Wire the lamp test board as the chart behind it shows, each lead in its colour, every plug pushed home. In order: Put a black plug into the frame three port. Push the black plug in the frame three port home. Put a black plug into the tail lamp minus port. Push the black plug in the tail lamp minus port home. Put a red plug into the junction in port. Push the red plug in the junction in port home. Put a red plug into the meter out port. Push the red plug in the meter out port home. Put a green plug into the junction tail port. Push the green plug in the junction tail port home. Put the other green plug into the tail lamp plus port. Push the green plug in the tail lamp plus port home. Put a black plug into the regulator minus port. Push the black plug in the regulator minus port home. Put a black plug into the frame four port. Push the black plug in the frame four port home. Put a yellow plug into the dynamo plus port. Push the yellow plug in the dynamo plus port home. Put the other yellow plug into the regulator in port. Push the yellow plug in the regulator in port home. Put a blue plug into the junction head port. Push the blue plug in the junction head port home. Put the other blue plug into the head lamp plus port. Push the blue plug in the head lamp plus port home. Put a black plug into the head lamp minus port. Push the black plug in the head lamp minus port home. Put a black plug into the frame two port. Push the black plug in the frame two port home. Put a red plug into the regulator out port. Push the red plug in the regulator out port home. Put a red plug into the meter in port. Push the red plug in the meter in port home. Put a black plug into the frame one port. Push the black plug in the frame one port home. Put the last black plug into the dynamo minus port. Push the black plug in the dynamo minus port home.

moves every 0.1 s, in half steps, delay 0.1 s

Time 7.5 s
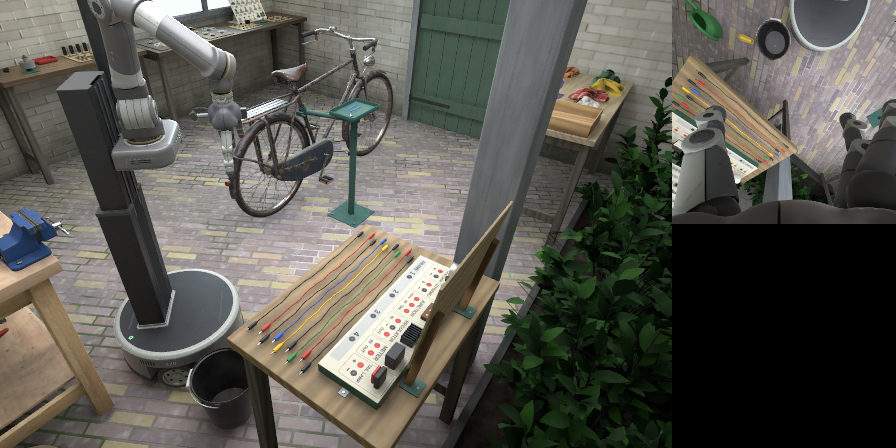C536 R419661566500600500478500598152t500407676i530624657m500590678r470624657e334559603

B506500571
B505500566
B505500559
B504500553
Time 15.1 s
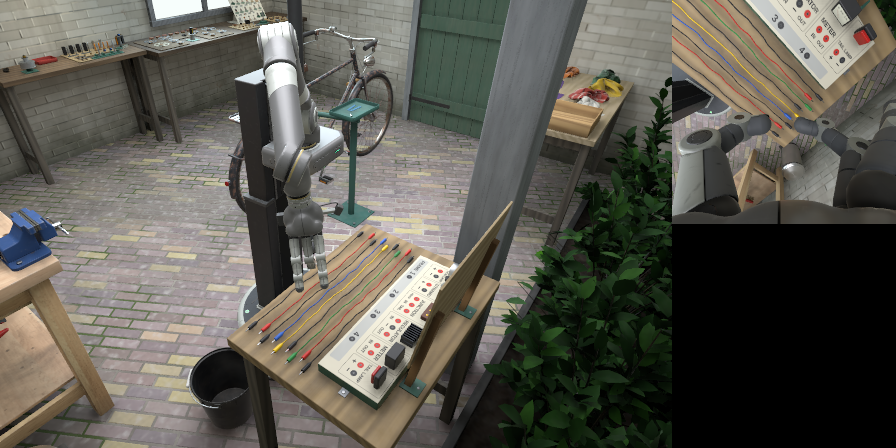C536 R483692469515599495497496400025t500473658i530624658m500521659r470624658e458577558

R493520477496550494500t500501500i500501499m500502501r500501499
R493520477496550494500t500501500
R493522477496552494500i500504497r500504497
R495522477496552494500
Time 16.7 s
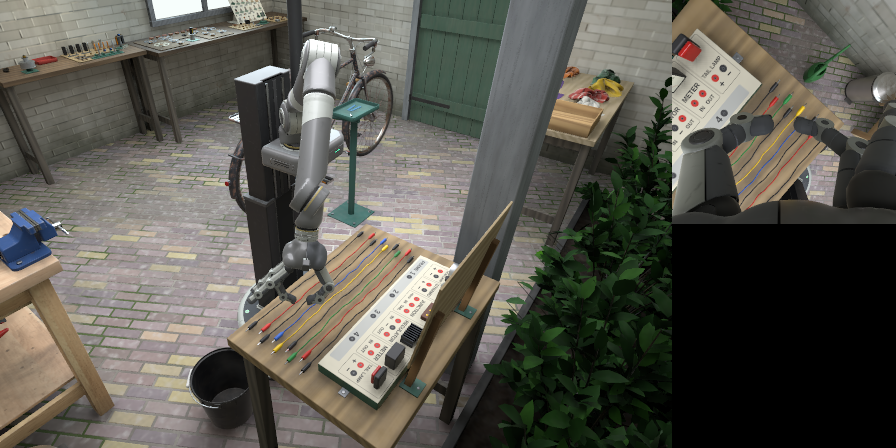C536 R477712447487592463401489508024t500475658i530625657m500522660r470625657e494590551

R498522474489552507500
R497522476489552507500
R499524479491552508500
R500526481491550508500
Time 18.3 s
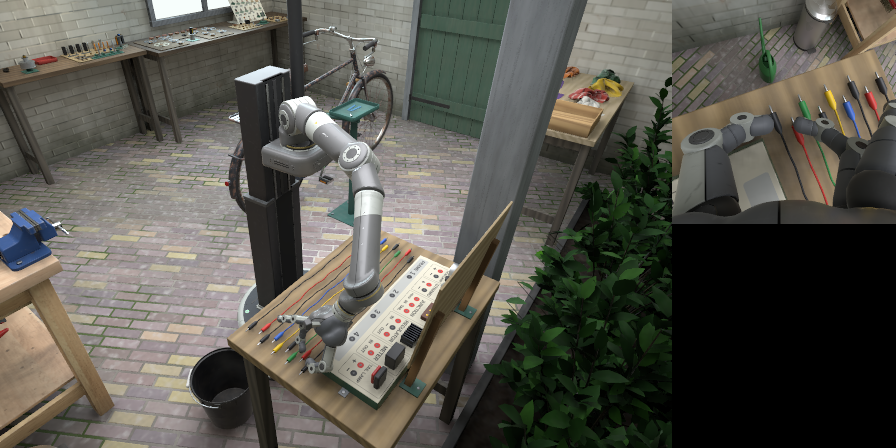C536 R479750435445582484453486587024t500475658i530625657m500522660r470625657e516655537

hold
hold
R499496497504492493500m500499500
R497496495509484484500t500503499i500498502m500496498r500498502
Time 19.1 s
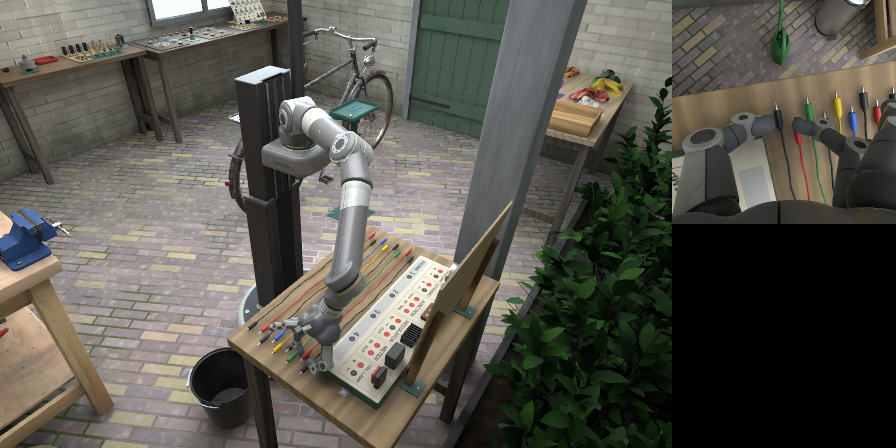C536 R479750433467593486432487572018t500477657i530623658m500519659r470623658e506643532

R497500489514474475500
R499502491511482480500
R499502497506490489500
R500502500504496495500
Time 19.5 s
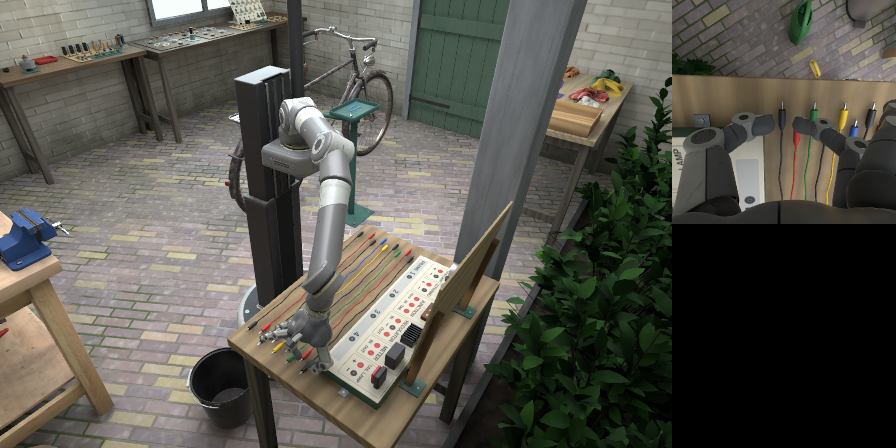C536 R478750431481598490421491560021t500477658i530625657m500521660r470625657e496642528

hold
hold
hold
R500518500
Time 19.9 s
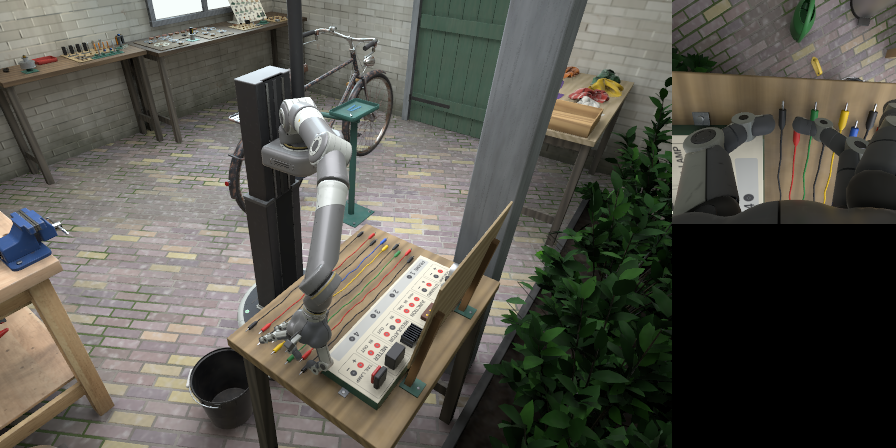C536 R478750431483598491420491559021t500477658i530625657m500521660r470625657e494642527

R498536499
R497542501
R500532500t500504500m500496500
R499518502t500505500m500495500
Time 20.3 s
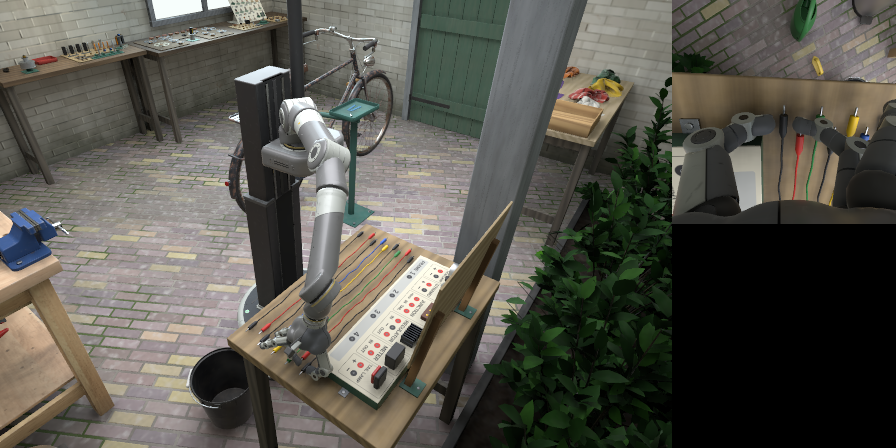C536 R478757431483598492420491559021t500477658i530625657m500521660r470625657e493647527

R500506500498500499500m500495500
Rt500504500m500495500
Rt500503500m500495500
Rt500504500m500495500
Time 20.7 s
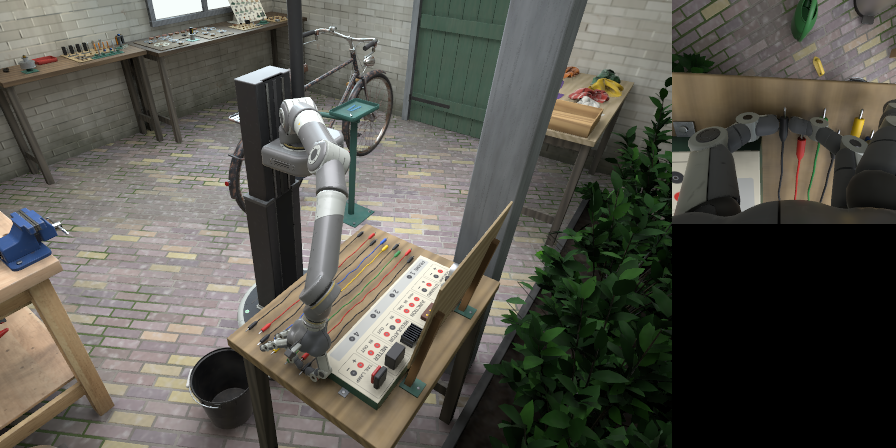C536 R478759431483598491420492560009t500482658i530625657m500514660r470625657e493648527

Rt500504500m500495500
Rt500504499m500495500
Rt500500499m500498499
Rt500502497i500496504m500494496r500496504
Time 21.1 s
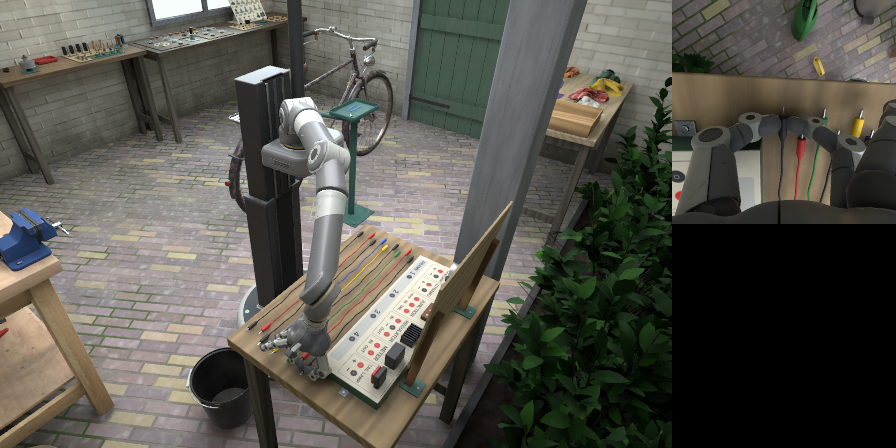C536 R478759431483598491420492560004t500484659i530625657m500512661r470625657e493648527

R500500500499500502500t500503497i500493506r500493506
R500494500496508505500t500505497i500493506m500492495r500493506
R500488500491518510500t500506497i500492506r500492506
R497486497487526513500i500492506m500491495r500492506
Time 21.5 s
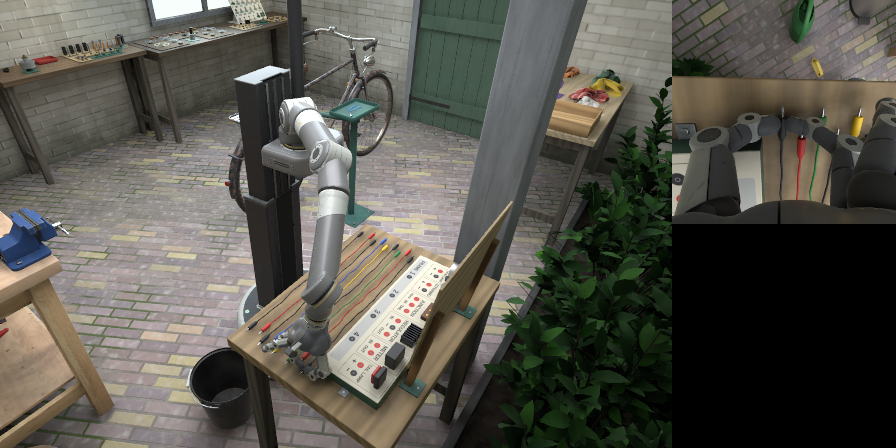C536 R478758431480597490423491563005t500483658i530618662m500511660r470618662e495648527

R493490496486528512500t500507497i500492506m500490495r500492506
R489504494488522511500i500492505m500489494r500492505
R490512492493516508500t500505497i500495503m500492496r500495503
R493510496496508505500t500502499i500501499m500497499r500501499
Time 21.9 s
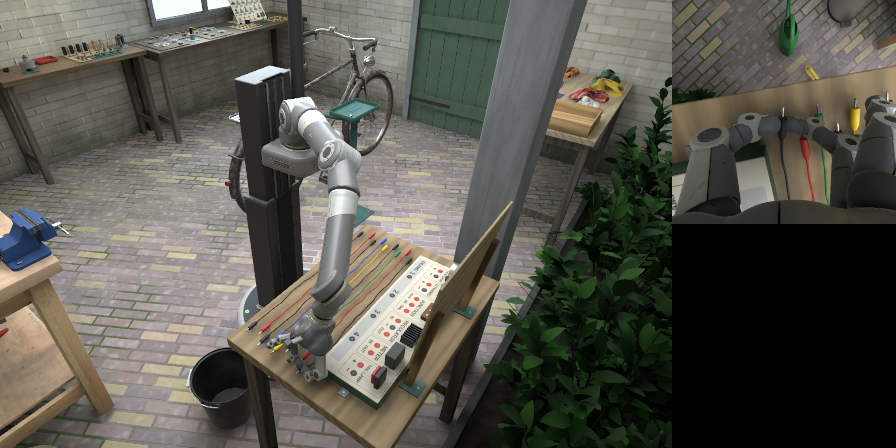C536 R476757430470594485437492577004t500484659i530609669m500511660r470609669e501649529

Rt500499500i500506496m500501500r500504498
Rt500497500m500502500r500503498
Rt500496500m500504500
Rt500492500i500504497m500509500r500503497
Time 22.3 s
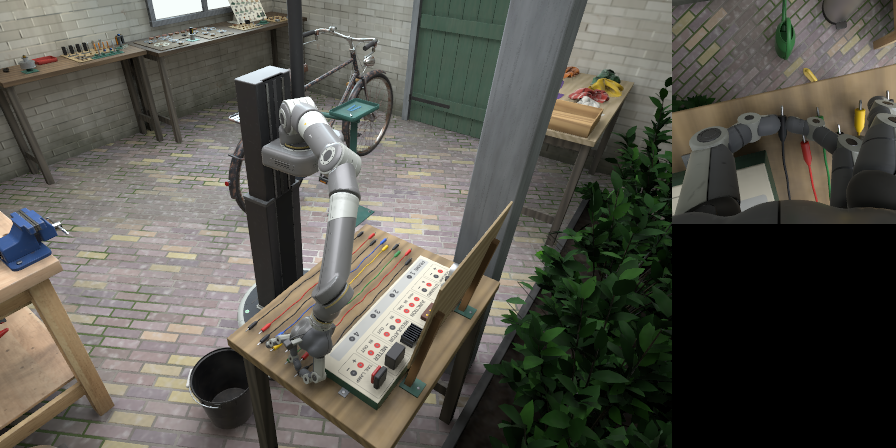C536 R475758429468594485439491578008t500482659i530613666m500513661r470612667e501652529

Rt500495500i500507494r500511491
Rt500497499i500509493r500513489
Ri500508494r500511490
Ri500505496r500506495
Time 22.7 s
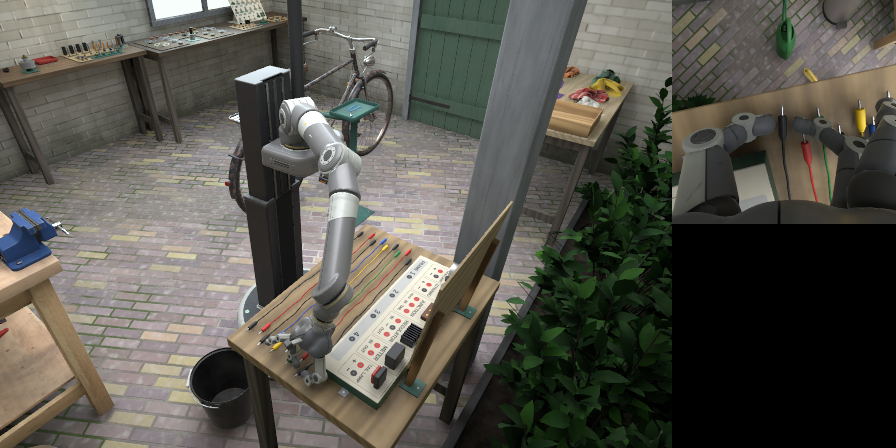C536 R476758429468594485438491578020t500477658i530622659m500521661r470619662e501652529

Ri500502498r500505495
hold
Ri500504496r500505496
R500498500i500505496r500503497
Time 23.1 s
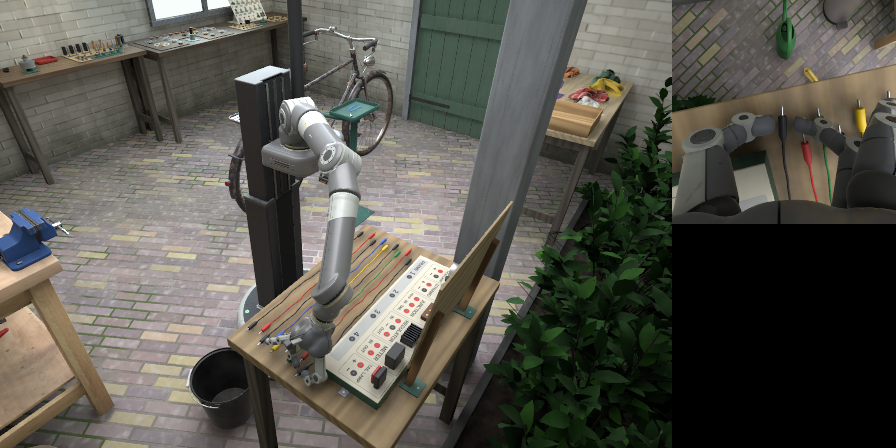C536 R476758429468594485438492578020t500477657i530620661m500521661r470620661e501652529

R500494500r500503497
R500480500r500505496
R503466503499500504500t500499500i500501499m500501499r500503497
R508462509495498515500
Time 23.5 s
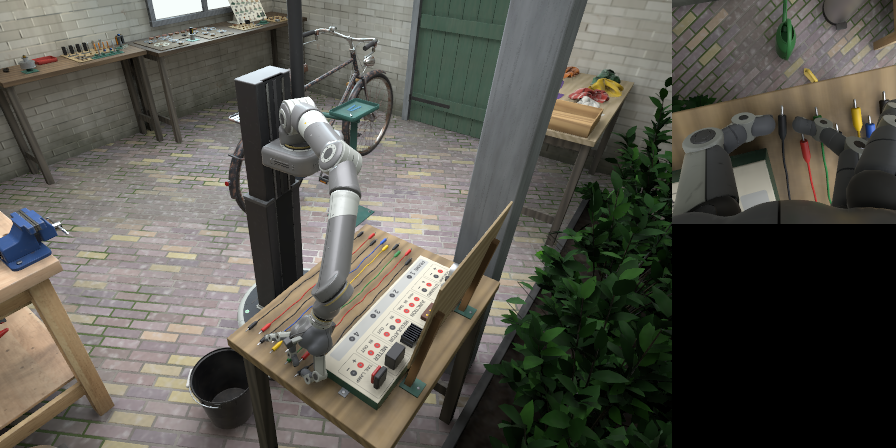C536 R476755429468593485438492578021t500477657i530625657m500521661r470620661e502650530

R513470511493496529500m500501500r500505496
R512482508491496533500r500503497e556516529
R508494507491498527500e546524526
R501498504494498517500r500505496e530522516
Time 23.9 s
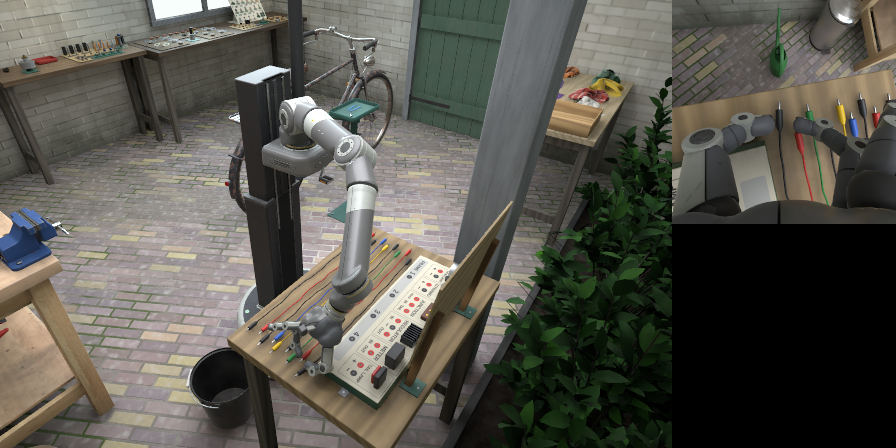C536 R478749431450584478439484577022t500476657i530625657m500522660r470619662e514650536

R501500503r500503497
R502500501499500504500
Rr500505496
Rr500505496
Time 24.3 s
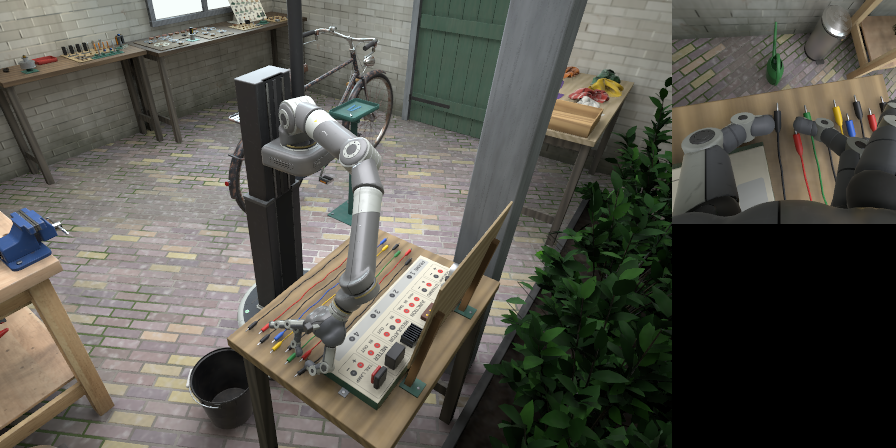C536 R478749432447581477439482577022t500476657i530625657m500522660r470619662e516652537

hold
R500502500r500504496
R503520499501502498500r500502498
R505536497503504499500
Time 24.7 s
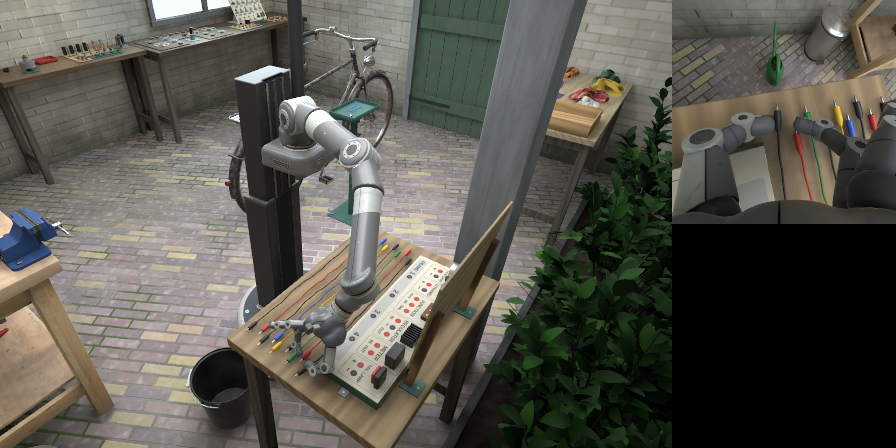C536 R478751432447582477440482578022t500476657i530625657m500522660r470624658e516653537

R503540497
R501532498
R500518500
R502508501
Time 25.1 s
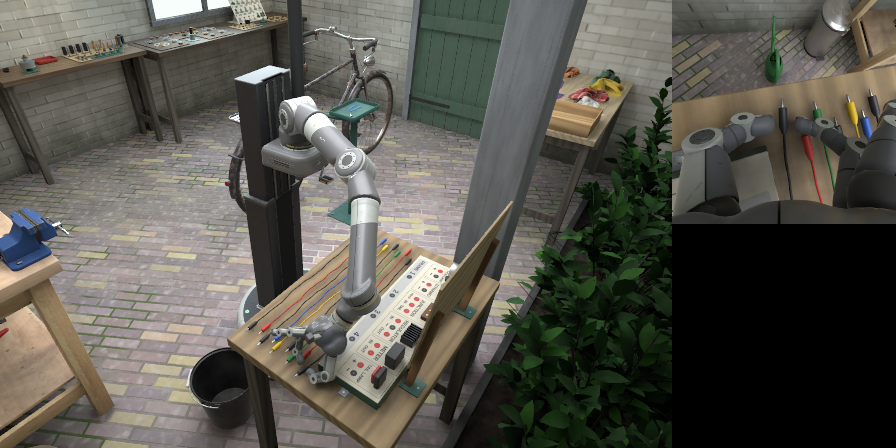C536 R478758431446582479441481578022t500476657i530625657m500522660r470625657e513660535

hold
R500500500
hold
hold
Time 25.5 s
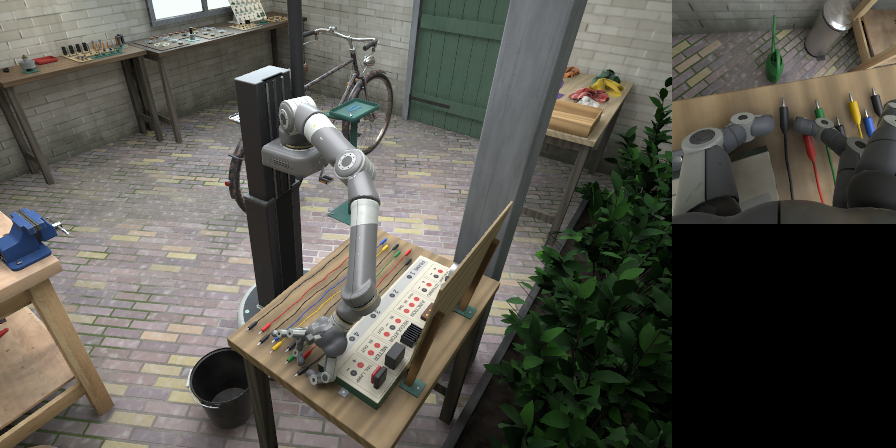C536 R479758431447582479441482578022t500476657i530625657m500522660r470625657e513660535

R500502500
R500504500
R499504502
Rt500500501
hold
R500504500
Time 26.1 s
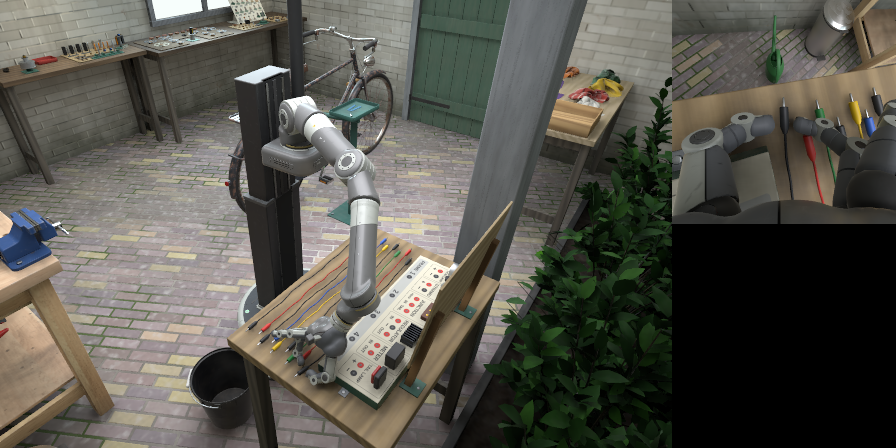C536 R479758431447582478440482578021t500477657i530625657m500522660r470625657e513660536

Rt500500501
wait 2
R499502502
Rt500503501m500496500
Rt500504501m500495500
Rm500495500
Rt500504500m500495500
Rt500503500m500495500
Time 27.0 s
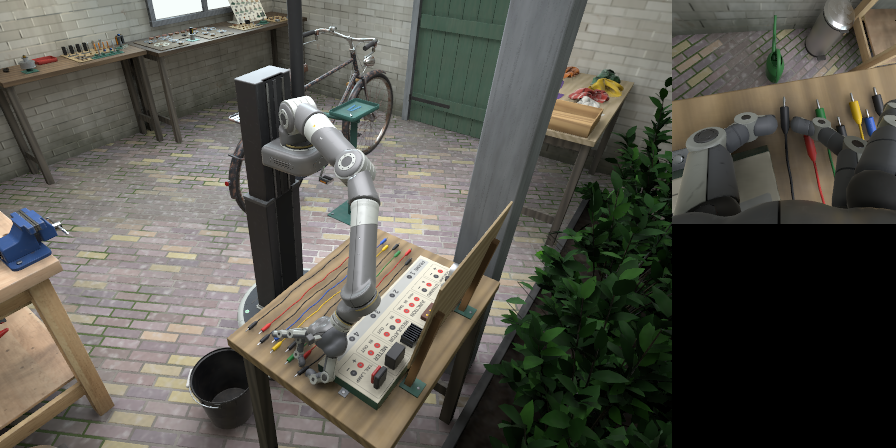C536 R479759431447582478440482578014t500480658i530625657m500518660r470625657e513660536

Rt500503500m500495500
Rt500503500m500495500
Rt500504500m500498500
Rt500504500m500501500
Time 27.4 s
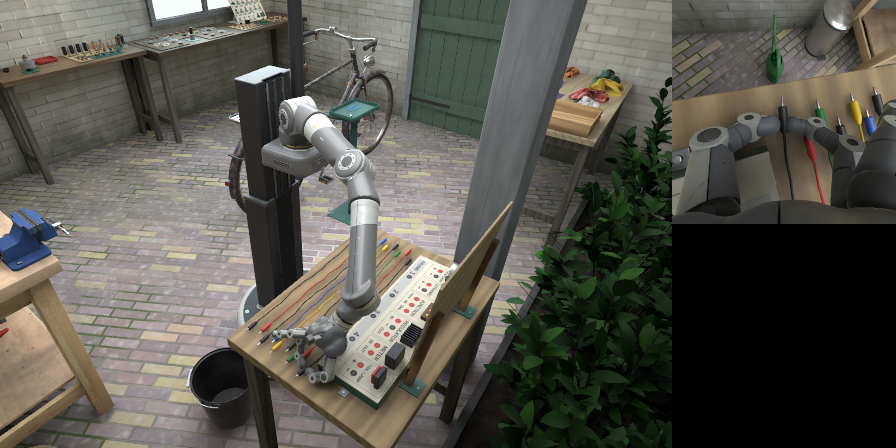C536 R479759431447582479441482578005t500484658i530625657m500512661r470625657e513660535

Rt500501499i500499501m500496498r500499501
Rt500503497i500495504m500489494r500494505
Rt500506495i500493506m500484490r500493506
R500498500t500508495i500493506m500484490r500493506
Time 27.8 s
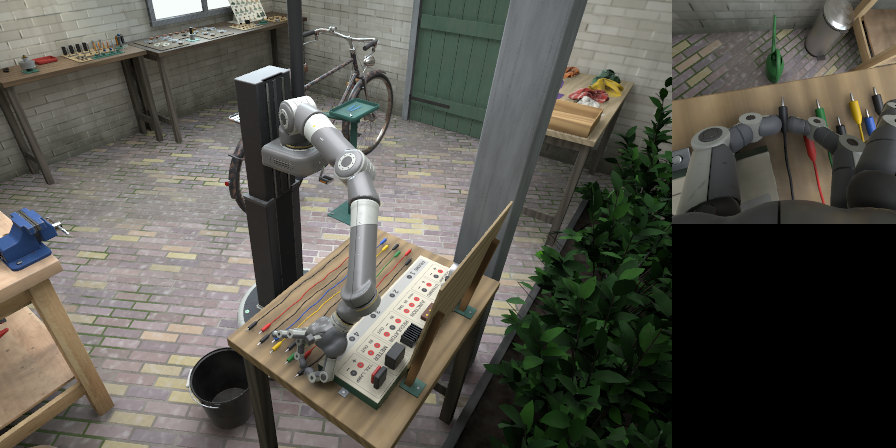C536 R479759431447582479441482578005t500484658i530622659m500512660r470622660e513660536

R500490500t500509495i500492506m500484491r500492506
R501480503t500506496i500492506m500488494r500492506
R505470512t500504497i500492506m500492496r500492506
R508464520i500492505r500492505
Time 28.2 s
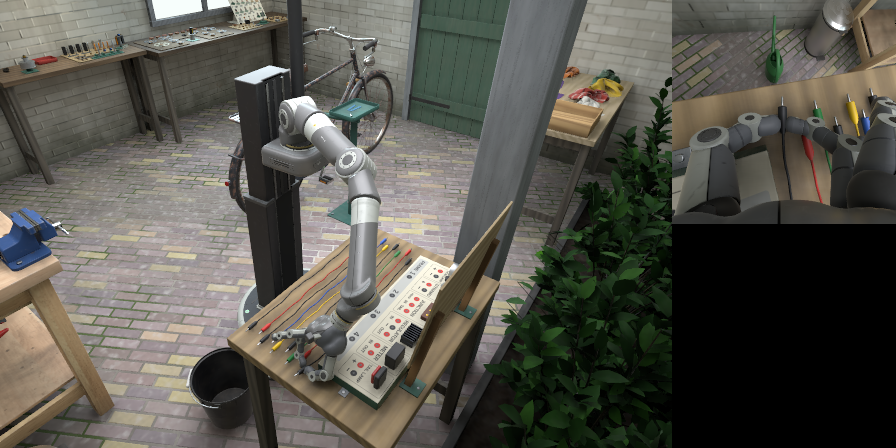C536 R479757431447582479441482578005t500484658i530614666m500512660r470614666e514658536

R509462524i500492505r500492505
R509464524i500494504
R505476516i500493504r500494503
R502490507
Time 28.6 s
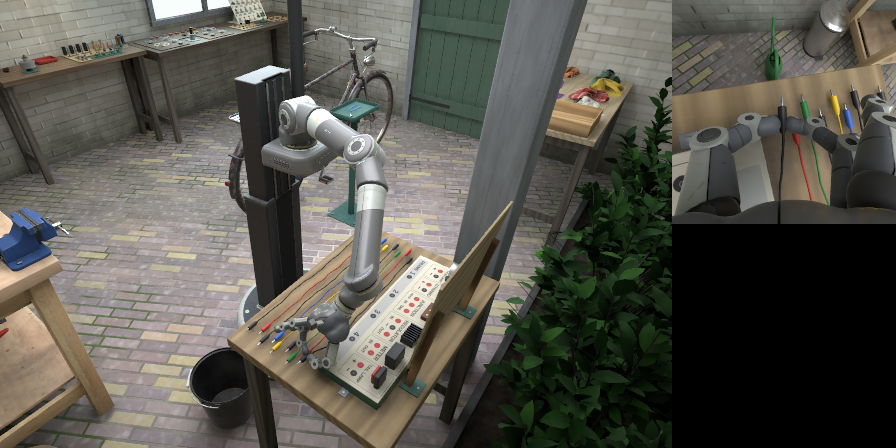C536 R481748437447582478440482578005t500483658i530605672m500511660r470604672e521648541

R499498502i500498501r500495502
Ri500498501r500495502
hold
Rr500496502
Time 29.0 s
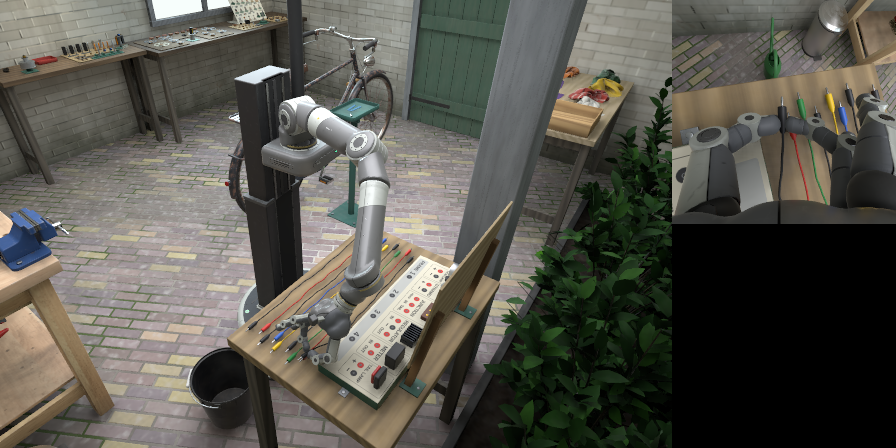C536 R481747437447582479440482578005t500483658i530601674m500511660r470598675e521648541

R500496500501500498500
R507474504506502489500
R513448511514504477500
R519430519521508467500t500505497i500499500
